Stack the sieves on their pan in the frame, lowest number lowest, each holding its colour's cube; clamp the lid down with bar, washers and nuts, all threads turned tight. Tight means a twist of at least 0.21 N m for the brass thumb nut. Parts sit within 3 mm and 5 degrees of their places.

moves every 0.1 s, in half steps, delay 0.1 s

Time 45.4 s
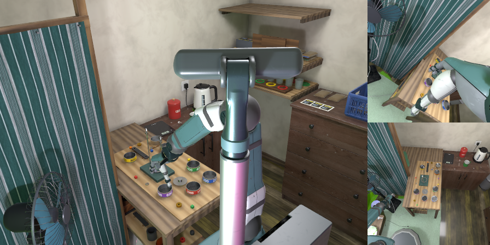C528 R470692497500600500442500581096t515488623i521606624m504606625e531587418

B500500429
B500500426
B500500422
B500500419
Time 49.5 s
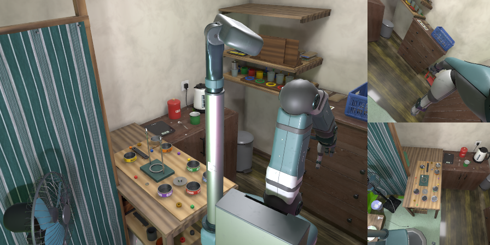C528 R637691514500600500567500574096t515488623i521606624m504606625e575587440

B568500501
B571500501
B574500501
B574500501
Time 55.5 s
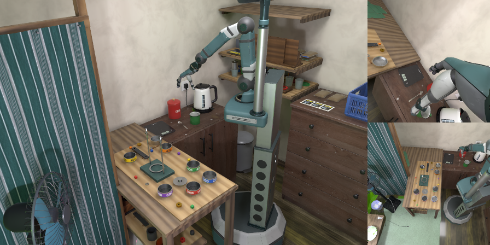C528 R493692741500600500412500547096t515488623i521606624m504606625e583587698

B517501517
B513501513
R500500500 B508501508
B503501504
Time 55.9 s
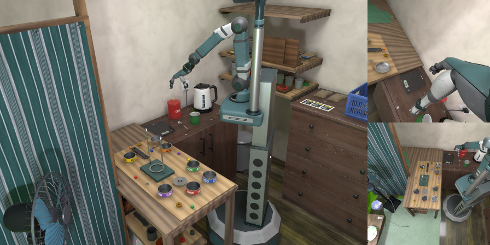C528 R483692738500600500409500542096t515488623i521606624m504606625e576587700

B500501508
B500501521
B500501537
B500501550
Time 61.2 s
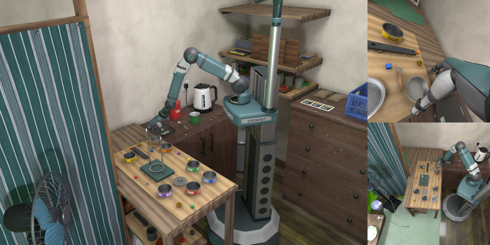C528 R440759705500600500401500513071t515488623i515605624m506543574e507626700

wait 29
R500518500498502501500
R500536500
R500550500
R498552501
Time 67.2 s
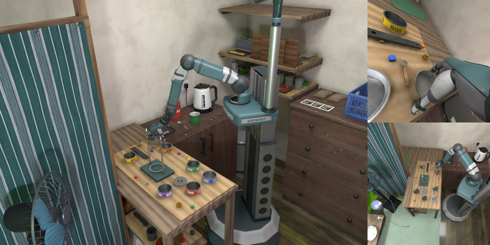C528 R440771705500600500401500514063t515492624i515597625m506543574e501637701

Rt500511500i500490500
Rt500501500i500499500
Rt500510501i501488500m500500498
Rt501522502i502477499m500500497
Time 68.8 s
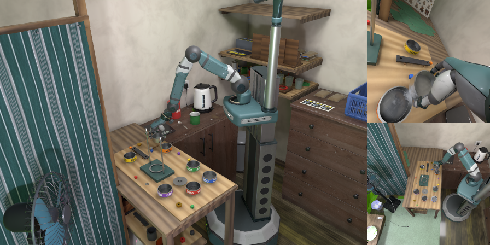C528 R446755684500600498400500501050t515501625i516588626m506543564e509622690

R530494392497482499500
R530498392496480498500
R529502390496480498500
R525504391497480499500
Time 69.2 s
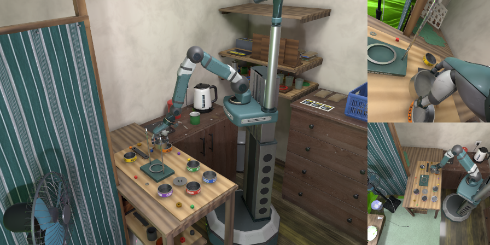C528 R452754662501600496401500487050t515501625i516588626m506544563e511620679

R521506389496480501500
R515508391494482499500
R505510390496484498500
R489512396496486498500
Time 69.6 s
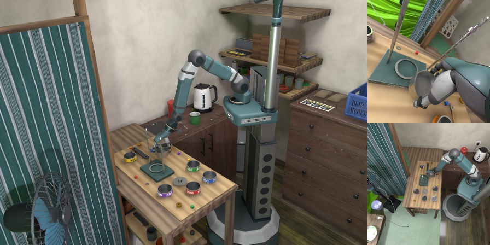C528 R455755643501600494403500475050t515501625i516588626m506544563e513622668

R473516412496490498500
R465518434
R471520462498498501500
R483518482
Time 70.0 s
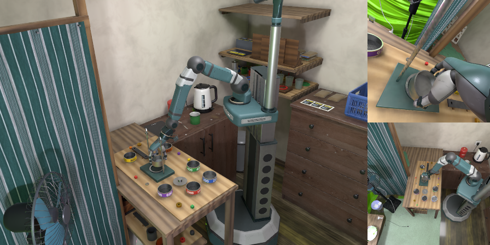C528 R449759624503600492405501468050t515501625i516588626m506544563e512628659

R494510495498500501500
hold
hold
R500506500
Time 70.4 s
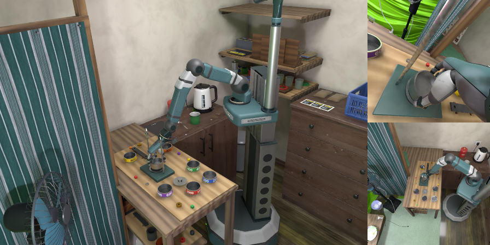C528 R448761622503600492405500468050t515501625i516588626m506544563e510632658

R497512499
R497514499t502529499m500501499
R497510499
R499506503
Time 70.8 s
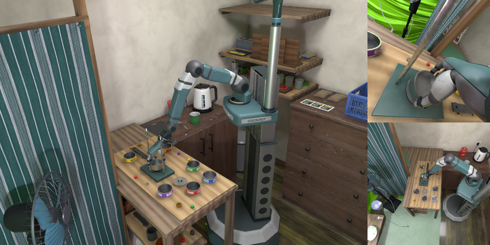C528 R447764622503600492405500468050t515501625i516588626m506545563e509633657

R499502506
R497502507500502500500
R497502507500500500500
R498504501504494502500
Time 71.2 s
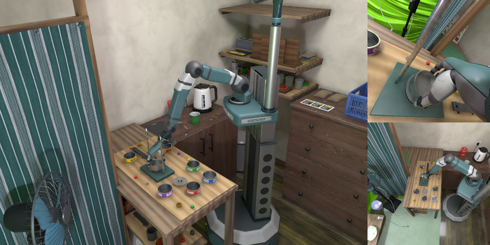C528 R447765623503600492405500468051t516501625i516588626m506545562e509634658

R501506497508486504500
R504508495511482505500
R503508493511484505500
R502504496507490503500
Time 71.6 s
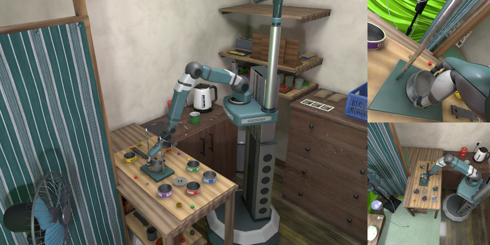C528 R447766623501600497408500461051t516501625i516588626m506545562e508635657

R502500499503496501500
R502500499
hold
hold
hold
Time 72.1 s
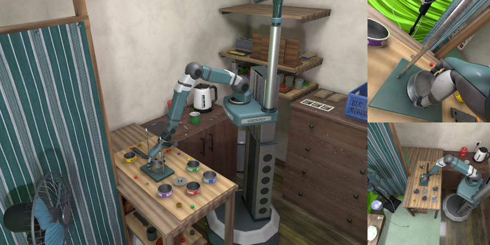C528 R447766622500600500410500456051t516501625i516588626m506545562e508636656

Rt501515501i500485500
Rt501500500i500499500
Rt500498500i500502500
Rt500496500i501504500
Rt500491499i501511500m500499503
Rt499490498i500515498m500499506
hold
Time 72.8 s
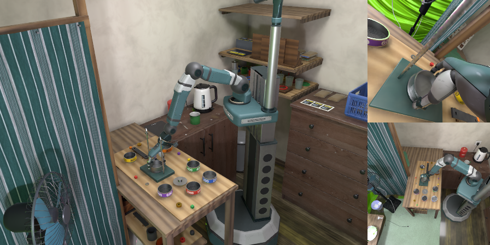C528 R447766622500600500410500456059t516495625i516594626m506545563e508636656

Rm500500506
Rm500500506
hold
Rm500499503
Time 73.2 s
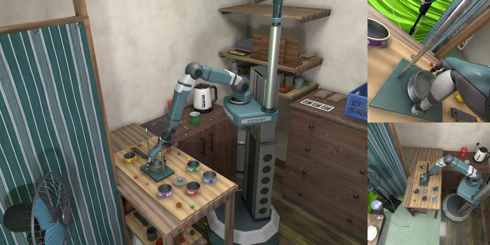C528 R447766622500600500410500457071t515488623i516606624m506544571e508636656

hold
Rm500500501
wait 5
R500488500
R500468500
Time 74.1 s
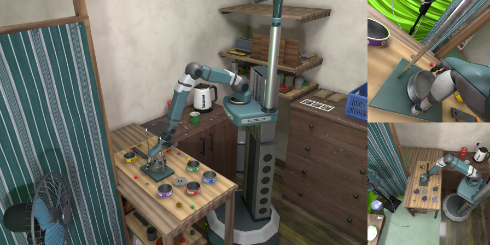C528 R447766622500600500410500457071t515488623i516606624m506544574e508636656

R518450505
R547444512500498500500
R573454515500496500500
R589472514500494500500
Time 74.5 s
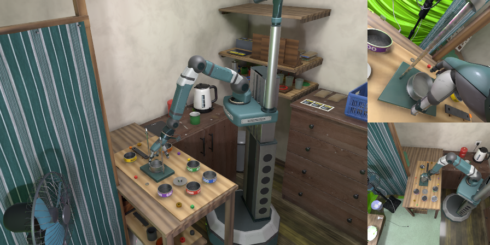C528 R451758623500600500410500456071t515488623i516606623m506544574e513627658

R598488508500492500500
R601496499502488499500
R602498486502484499500
R601500474502482499500
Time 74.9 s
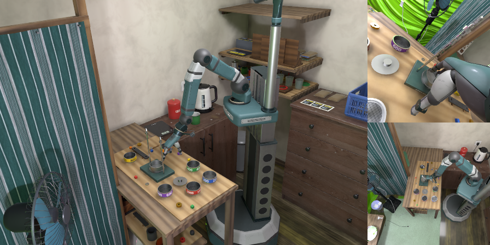C528 R474754625499600500414499449072t515488623i516606623m506544574e520618657

R599502464499480498500
R596502456499478498500
R594502450499476498500
R592502447499476498500
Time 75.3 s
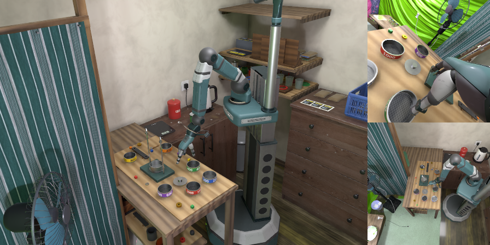C528 R493754617499600500422499437072t515488623i516606623m506544574e527615651

R591504445499474498500
R590506443500472500500
R588508444502474499500
R582510446499476498500
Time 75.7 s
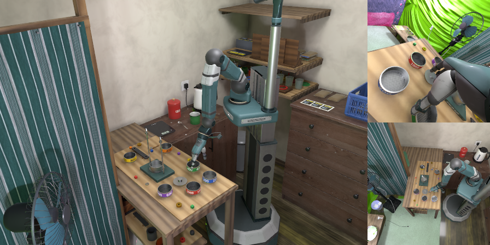C528 R511755606499600500436500423072t515488623i516606623m506544574e536615643

R569514455499480498500
R547520470500486500500
R526518482500492500500
hold
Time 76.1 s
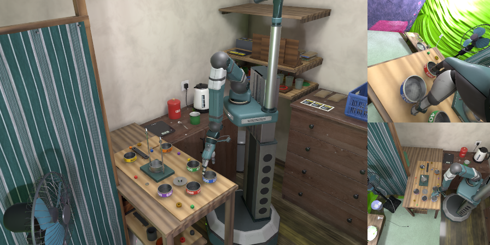C528 R523758598500600500446500416072t515488623i516606623m506544574e542618635

hold
hold
hold
hold
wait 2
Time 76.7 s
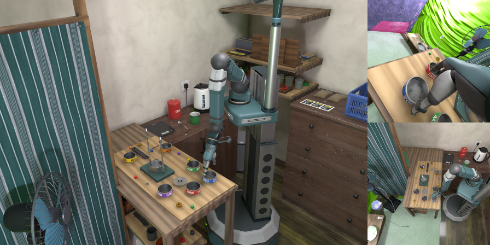C528 R524759598500600500447500415072t515488623i516606623m506544574e542619634

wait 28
R501518502
R501536502
R500550500
R500552500
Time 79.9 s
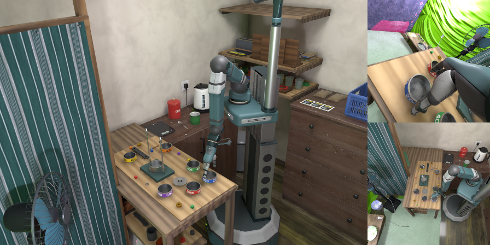C528 R524764598500600500447500415072t515488623i516606623m506544574e541622632

R501542502
R500524500
R500510500
hold
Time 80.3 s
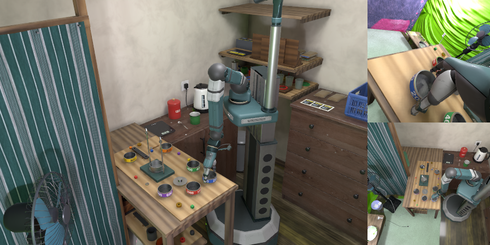C528 R524771598500600500447500415072t515488623i516606623m506544574e538630627

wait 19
Rt500504501i499496501
Rt500517502i499482502
hold
Rt500514501i500486501
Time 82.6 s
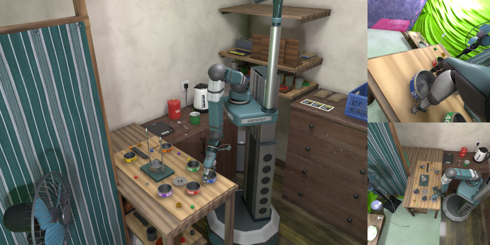C528 R524771598500600500447500415064t515493624i515600625m506544574e538630627

Rt500504500i501500500
Rt500510501i501488501m500500498
Rt501521500i502476500m500500497
Rt502529499i502469498m500500497
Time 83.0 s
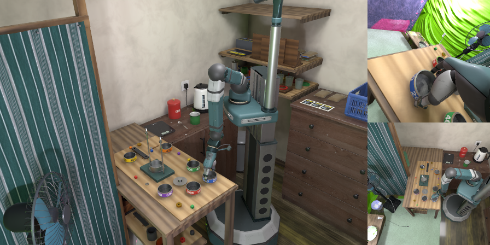C528 R524771598500600500447500415051t515502625i515592625m506544574e538630627

Rm500500497
Rt501531498m500500497
R500496500i502471497m500500497
R498480501m500500497
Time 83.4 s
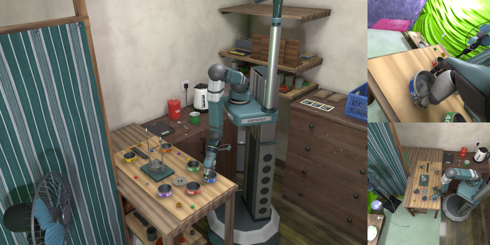C528 R524771598500600500447500415049t515502625i515590626m506544569e538630627

R495460503500502500500
R474448515500508500500t502530498m500500497
R447446529500518500500
R425454539499524498500m500500497
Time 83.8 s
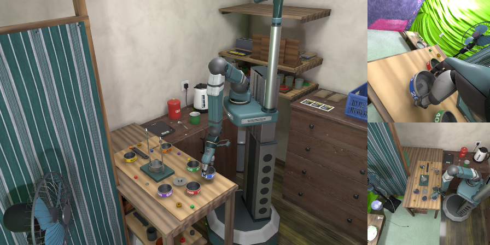C528 R521763600500600500443500418049t515502625i516589626m506544566e539624632

R414464544499528498500
R409474548499530498500
R407480549499530498500i501471497m500501499
R405484548499528498500
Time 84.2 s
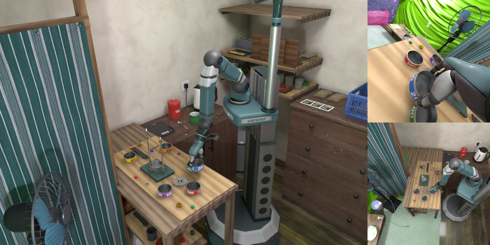C528 R504756609501600498428500431049t515502625i516589626m506544564e533617643

R405486548499528498500
R404488547497528499500
R404490547497526499500
R404490544499524498500
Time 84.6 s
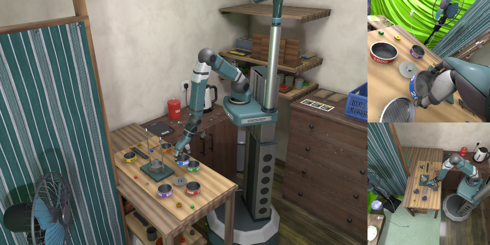C528 R484753618502600496415500447050t515502625i515589626m506545563e526616652

R402490538497522499500
R399492530497520499500
R398494521497518499500
R404498505497514499500
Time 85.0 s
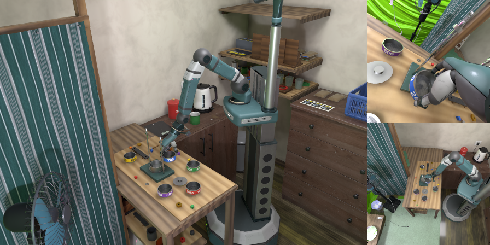C528 R464752625503600494408500461050t515502625i514589626m506545563e520618659

R416502490498508501500
R440510487498504501500
R466516489
R485512496
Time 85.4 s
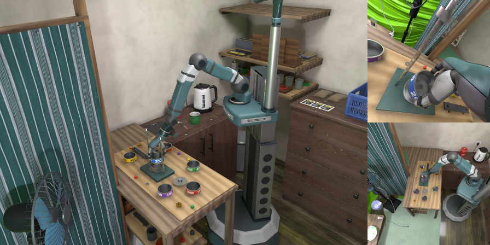C528 R449753623503600493406500466050t515502625i514589626m506545563e514624660

hold
R500500500
hold
hold
R500504500
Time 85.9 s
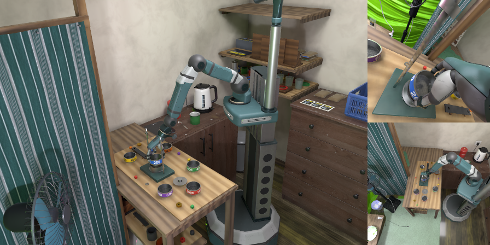C528 R448754622502600493406500466050t515502625i514589626m506545563e513626659

R498510501
R497514499
R499512498
R499508503
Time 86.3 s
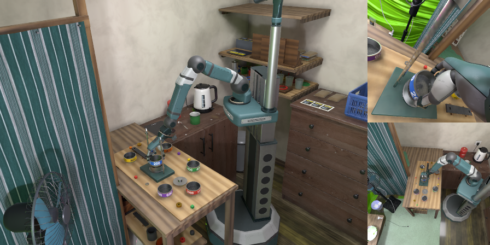C528 R447756622502600493406500466050t515502625i514589626m506545563e512628659

R499504506
R498504504503496501500
R500506500507490503500
R502508496509486503500
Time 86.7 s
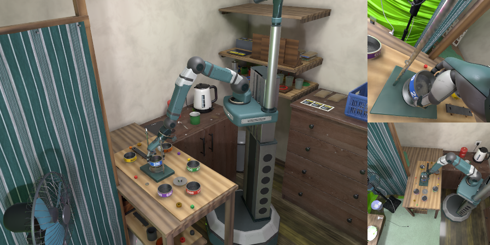C528 R447758623502600494407500465050t515502625i514589626m506545563e511629659

R504508495509486503500
R502506496507490503500
hold
hold
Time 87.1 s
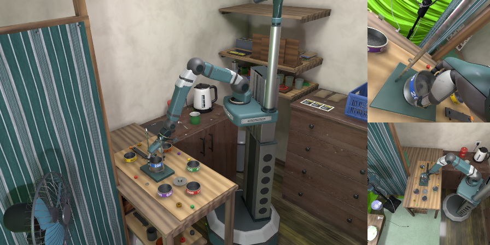C528 R447759622500600500410500457050t515502625i514589626m506545563e511630658

R500500500500500500500t501527498i503474498
Rt500512500i501488500
Rt500499500i500501500
Rt500497500i499502500
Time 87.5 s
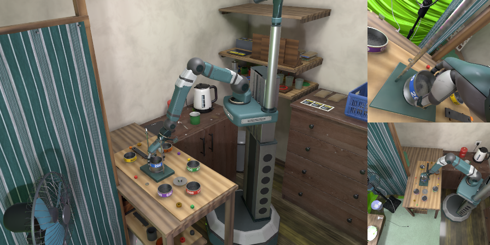C528 R447759622500600500410500456051t515502625i515590626m506545563e511630658

Rt500496500i499504500
Rt500491499i500507500m500499504
Ri500510499m500500506
Rt500495500i501507499m500500506
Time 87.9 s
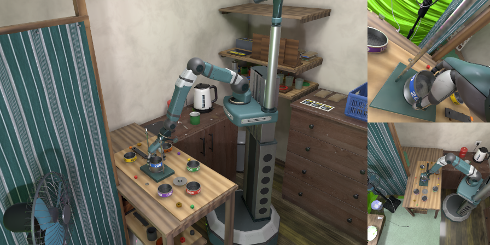C528 R447759622500600500410500457061t515495624i514597626m506544565e511630658

R500500500m500500506
Rm500499505
Rm500499504
R500484500
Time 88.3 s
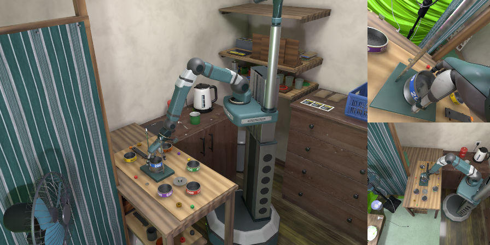C528 R447759622500600500410500457066t515491624i515602625m506544572e511630658

R501462502
R514448520
R531450545501502502500
R540468569504502502500
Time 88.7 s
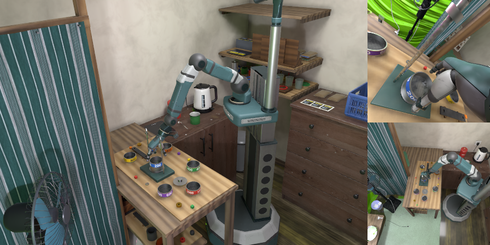C528 R449752625500600500410500457066t515492624i515602625m506543574e514625659

R539492585507502503500
R521510595509504503500
R499518598509506503500
R476520596509508503500
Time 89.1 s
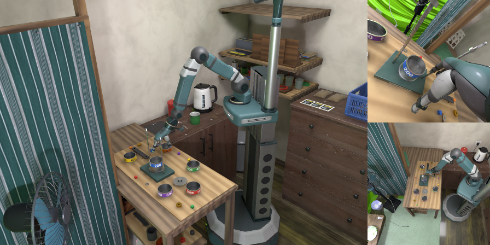C528 R455750643497600505409499459066t515492624i515602625m506543574e517617667

R459522592509508503500
R443522587509508503500
R438524583509508503500
R439524578507508503500
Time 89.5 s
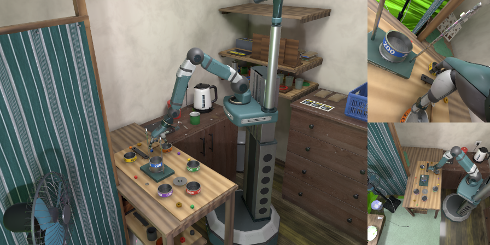C528 R447755661496599511407500464066t515492624i515602625m506543574e511621675

R442526571506508501500
R455526555504508502500
R470526538501506502500
R485518520
